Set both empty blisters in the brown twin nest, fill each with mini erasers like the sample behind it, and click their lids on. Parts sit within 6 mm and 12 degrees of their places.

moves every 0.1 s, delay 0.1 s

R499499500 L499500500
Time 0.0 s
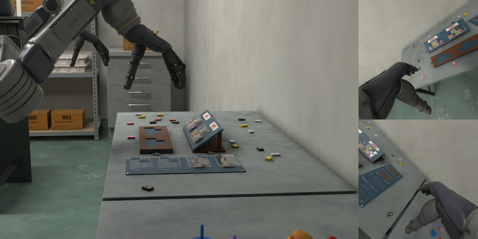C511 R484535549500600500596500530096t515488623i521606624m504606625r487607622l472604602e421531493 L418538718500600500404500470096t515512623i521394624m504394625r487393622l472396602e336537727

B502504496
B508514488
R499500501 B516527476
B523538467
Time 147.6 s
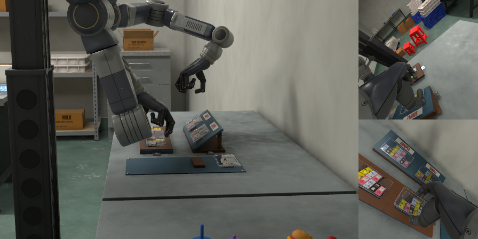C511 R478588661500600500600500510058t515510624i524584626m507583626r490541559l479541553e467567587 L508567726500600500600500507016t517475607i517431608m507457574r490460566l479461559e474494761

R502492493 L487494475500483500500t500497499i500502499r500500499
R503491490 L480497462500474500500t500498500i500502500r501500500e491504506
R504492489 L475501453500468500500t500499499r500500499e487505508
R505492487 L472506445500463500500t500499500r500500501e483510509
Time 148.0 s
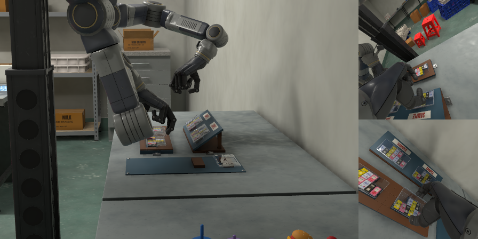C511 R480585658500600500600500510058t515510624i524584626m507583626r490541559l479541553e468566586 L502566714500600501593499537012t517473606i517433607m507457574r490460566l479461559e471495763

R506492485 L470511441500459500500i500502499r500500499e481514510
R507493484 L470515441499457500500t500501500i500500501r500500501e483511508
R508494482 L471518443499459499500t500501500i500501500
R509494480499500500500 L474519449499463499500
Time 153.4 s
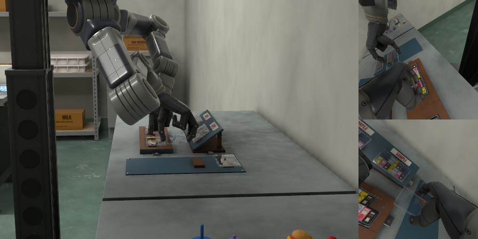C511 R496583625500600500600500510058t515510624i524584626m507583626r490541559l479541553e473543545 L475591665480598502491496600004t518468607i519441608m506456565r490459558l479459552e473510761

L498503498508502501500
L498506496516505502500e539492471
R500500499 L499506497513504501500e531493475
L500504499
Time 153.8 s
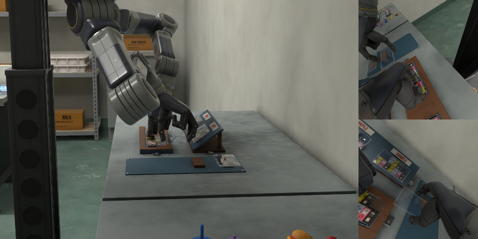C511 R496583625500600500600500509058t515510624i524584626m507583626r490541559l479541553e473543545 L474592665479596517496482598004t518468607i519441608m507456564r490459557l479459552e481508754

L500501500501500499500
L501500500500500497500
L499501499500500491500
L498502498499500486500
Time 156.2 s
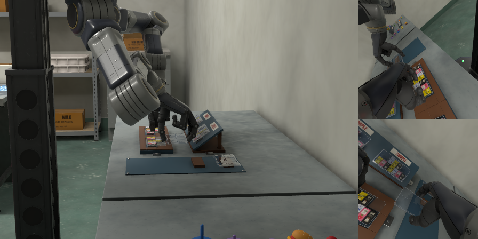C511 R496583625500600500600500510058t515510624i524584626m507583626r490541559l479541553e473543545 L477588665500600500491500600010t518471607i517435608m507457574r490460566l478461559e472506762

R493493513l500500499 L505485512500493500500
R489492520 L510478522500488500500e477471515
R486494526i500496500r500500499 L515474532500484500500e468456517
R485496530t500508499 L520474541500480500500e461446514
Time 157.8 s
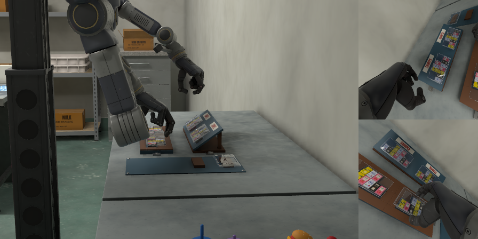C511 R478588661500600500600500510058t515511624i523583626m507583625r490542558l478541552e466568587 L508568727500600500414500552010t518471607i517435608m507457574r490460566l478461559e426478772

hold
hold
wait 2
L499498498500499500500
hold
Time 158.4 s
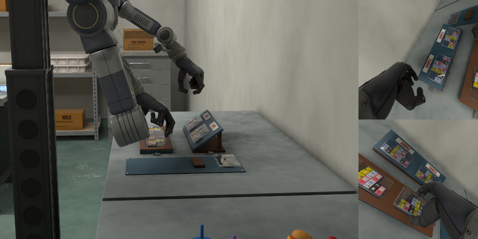C511 R478588661500600500600500510058t515511624i523583626m507583625r490542558l478541552e466568587 L508568727500600500414500552010t518471607i517435608m507457574r490460566l478461559e426478772

hold
hold
R501502493
R502505488
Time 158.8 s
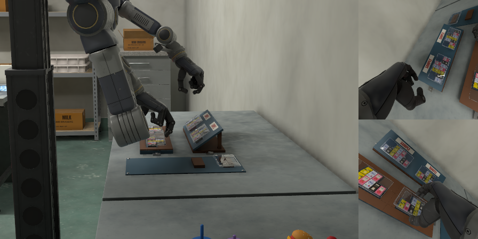C511 R478588661500600500600500510058t515511624i523583626m507583625r490542558l478541552e466568587 L508567727500600500414500551010t518471607i517435608m507457574r490460566l478461559e426477771

R501506490
R500506494t499508500
R500504497
R499503499
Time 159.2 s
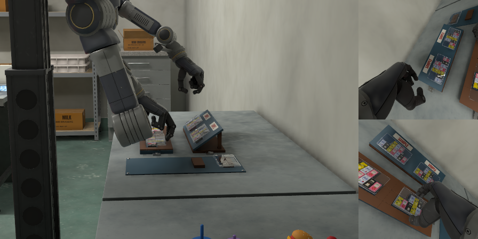C511 R479591657500600500600500510058t515511624i523583626m507583625r490542558l478541552e468566582 L508567726500600500414500551010t518471607i517435608m507457574r490460566l478461559e426477771

R499503500
Rt500506500i500497500m500497500
Rt500502500i500499500m500499500
Rt500499500i500501500m500501500
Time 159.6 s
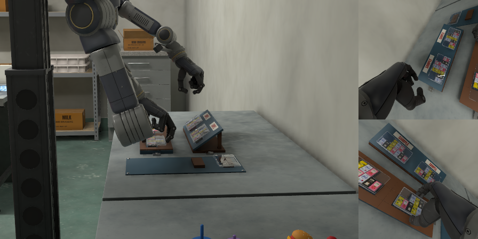C511 R479592657500600500600500510058t514510625i523583626m507583625r490542558l478541552e469566582 L508567727500600500414500551010t518471607i517435608m507457574r490460566l478461559e426477771

Rt500498500i500503500m500502500
R499501499t500497500i500504500m500504500
hold
Rt500498500
Rt500498500i500502500m500503500
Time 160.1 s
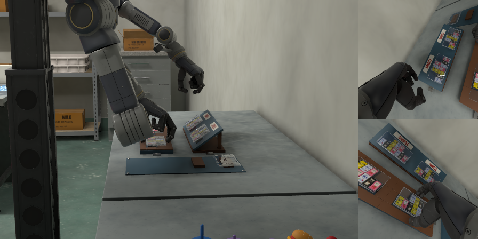C511 R479592657500600500600500510064t514507625i524587626m507586625r490542558l478541552e469566582 L508567727500600500414500551010t518471607i517435608m507457574r490460566l478461559e426477771

R500499499
R499495501t500498500
R499491503t501503500i500497500m499496501r500498508l501498507
R499493502t501511500i500489500m499488501
Rm500488500
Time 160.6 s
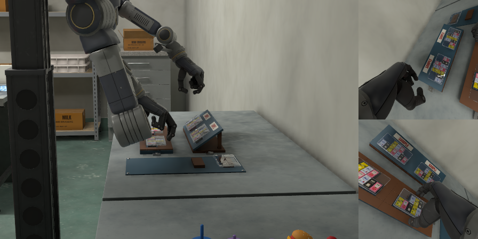C511 R479590658500600500600500510067t514506625i524588626m507588625r490541559l479540554e467567584 L508567727500600500414500551010t518471607i517435608m507457574r490460566l478461559e426477771

Rt500510500i500490500m500494500l500500502
Rt500503499i500499499m500498499
Rt500500499i500497500m500497500
Rt500499500i500498500m500498500
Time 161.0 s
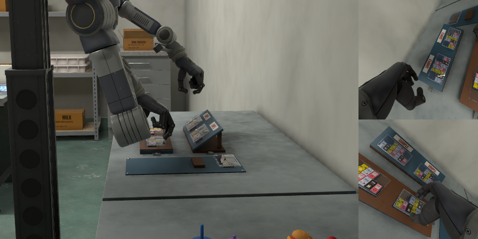C511 R479589658500600500600500510044t515518624i524576626m506577625r490540566l479539559e467567584 L508567727500600500414500551010t518471607i517435608m507457574r490460566l478461559e426477771

Rt500504500i500495500m500497500r500500499l500501499
Rt500500501i500499500m500499500r500500501l500501500
Rt500505499i500498499m500497499r500500499l500500499
R499500499t500501500i500501500m501500500r500500501l500500501
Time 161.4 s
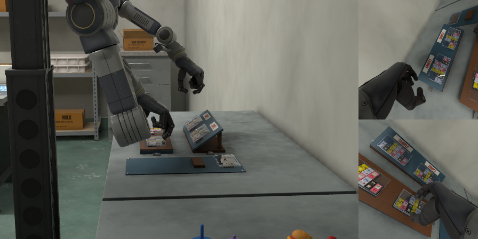C511 R479589658500600500600500510040t515518624i524573625m506574625r490540566l479540559e467567584 L508567727500600500414500551010t518471607i517435608m507457574r490460566l478461559e426477771

R499502499t500501500m500501500
R499504499m500501500
R500505499
R500507499
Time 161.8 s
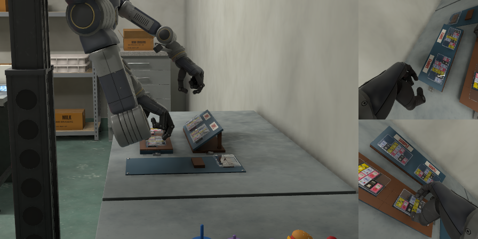C511 R479590658500600500600500510039t515520624i523574625m506574625r490540566l478539560e467567584 L508567727500600500414500551010t518471607i517435608m507457574r490460566l478461559e426477771

R499509499
R499511499m500501501 L500500499
R499511499i500502500
R499512499
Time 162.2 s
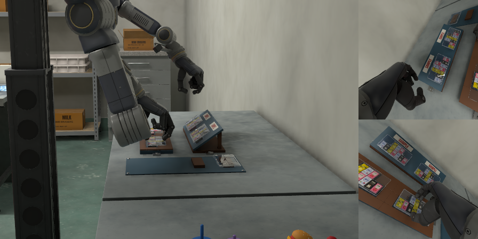C511 R479590658500600501600500509039t515519624i523573625m506574625r490540566l478539560e467566583 L507567727500600500414500551010t518471607i517435608m507457574r490460566l478461559e427477772

Ri501502501
hold
Rt501499501m500501502
Ri501503501m500502502
R499511499
R499501499
R499491499t500495501i500508501m499507502
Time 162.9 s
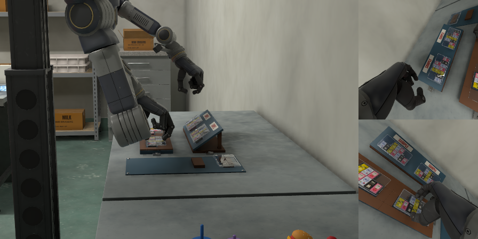C511 R479590658500600501600500510039t515520624i524573625m507574625r490540566l478539560e467567583 L507567727500600500414500551010t518471607i517435608m507457574r490460566l478461559e427477772

R503488496t500487500i500515500m499516500
R506491491i499512500m500513499
R511493487i500507499m500507498
R516494483i500501499
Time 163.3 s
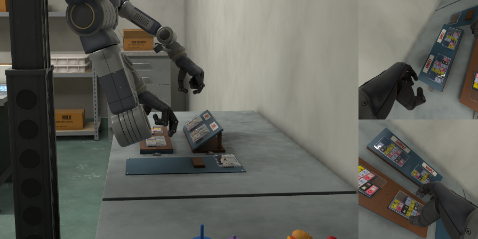C511 R482586656500600500600500510065t515508625i524588626m506588626r490540566l478539560e467567583 L508567727500600500414500551010t518471607i517435608m507457574r490460566l478461559e426477771

R521494478m500499500
R525494474
R530495469500499500500
R535496463
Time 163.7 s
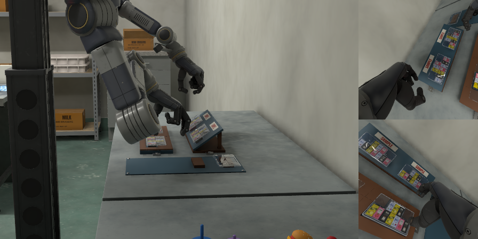C511 R492584646500600500600500510067t515506625i524588625m506588625r490540566l478539560e473562572 L508567727500600500414500551010t518471607i517435608m507457574r490460566l478461559e426477771

R541498457
R545499454
R547501452500499500500e487466453
R547502452e486467461
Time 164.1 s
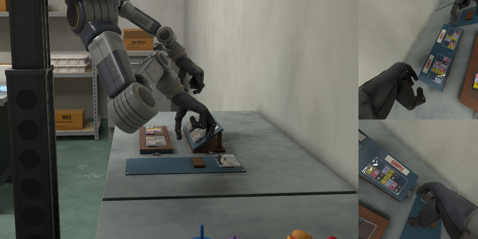C511 R511583627499600500599501511067t515506625i524588625m506587626r490540566l478539560e472549550 L508567726500600500414500551010t518471607i517435608m507457574r490460566l478461559e426477771

R542504458e486475472
R535506465e489482482
R525507475500500499500
R515506484
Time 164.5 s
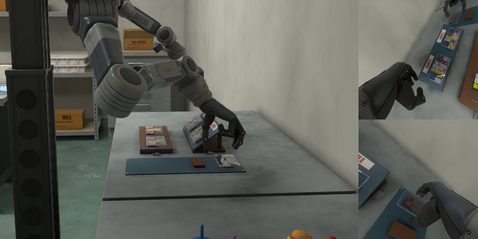C511 R529586610499600500599501512067t515506625i524588625m506587626r490540566l478539560e467537537 L508567726500600500414500551010t518471607i517435608m507457574r490460566l478461559e426477772

R507503492
hold
hold
hold
hold
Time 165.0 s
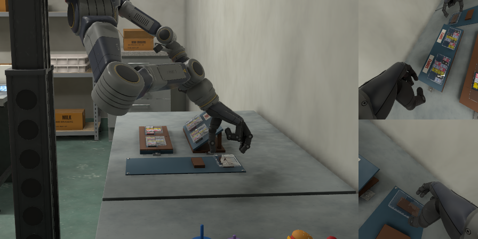C511 R532587607500600500599500512067t515506625i524588625m506587626r490540566l478539560e465536535 L508567726500600500414500551010t518471607i517435608m507457574r490460566l478461559e426477772

R498508502500501500500
R498515505500502500500
R498516504500502500500
R498514502
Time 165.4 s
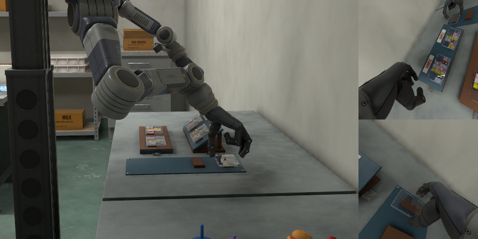C511 R532591608500600500600500510067t515506625i524588625m506587626r490540566l478539560e465538537 L508567726500600500414500551010t518471607i517435608m507457574r490460566l478461559e426477772

R499509501
R499505499t500503500i500495500m500496500
R499502499t500504500i500494500m500495500
Rt500504500i500494500m500495500
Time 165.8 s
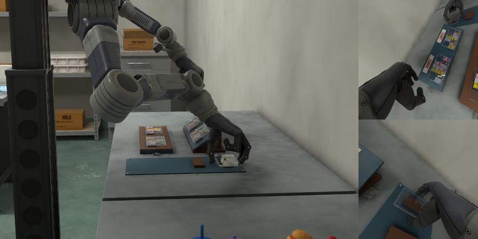C511 R532595608500600500600500509064t515507625i524585625m506586626r490540566l478539560e464541538 L508567726500600500414500551010t518471607i517435608m507457574r490460566l478461559e426477772

Rt500504500i500495500m500500499
Rt500502500i500498500m500498499
Rt500505500i499497500m500497499r500500497l501500498
R499499500
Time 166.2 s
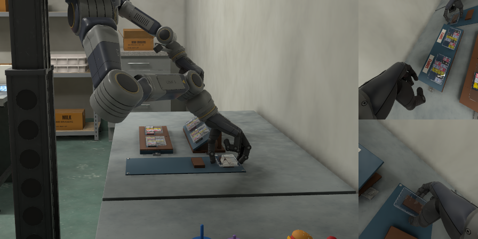C511 R532595609500600500600500509060t515509625i524583625m506585625r490540566l478539560e464541538 L508567726500600500414500551010t518471607i517435608m507457574r490460566l478461559e426477772

R499492500t500506500i499496500m500497500r500500497l501500497
R500485500i500496500r500500497
R504483504r500500497l500500498e513494501 L499498501
R509483510l500500498e521496506 L499497502
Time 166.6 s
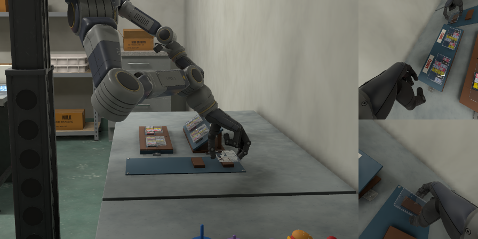C511 R532591609500600500600500509058t515509625i524582625m506583625r490540562l479539557e465540538 L508567726500600500414500551010t518471607i517435608m507457574r490460566l478461559e426477772

R511481518r500501498l500500498e526499512 L499497504
R511479525e531499517 L499497505
R508478533e535499523 L498496506
R503480538t501506500r499501499l500501499e536500528 L498496507
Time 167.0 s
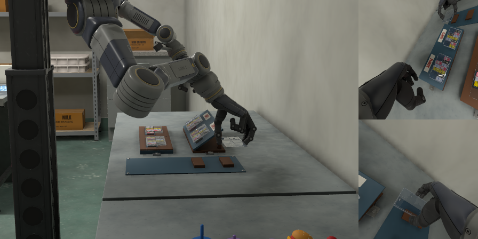C511 R537582618500600500600500509058t515509625i524582625m506583625r490541560l479540555e476539542 L508566728500600500414500551010t518471607i517435608m507457574r490460566l478461559e424478771

R497484541e534500532 L498497509
R492487543e531501535 L498497509
R487491544e528501537 L498497509
R483494543e524501539 L498498509
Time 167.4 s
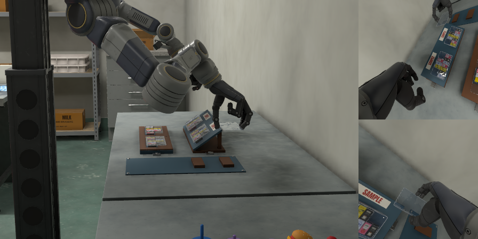C511 R535575637499600500600501509058t515509625i524582625m506583625r490541559l478541554e491539556 L507565732500600500414500551010t518471607i517435608m507457574r490460566l478461559e421480772

R481496543e520502541 L499498508
R478498543e517502543 L498498508
R475500542e513502544 L498499509
R473501542e509503545 L498500509
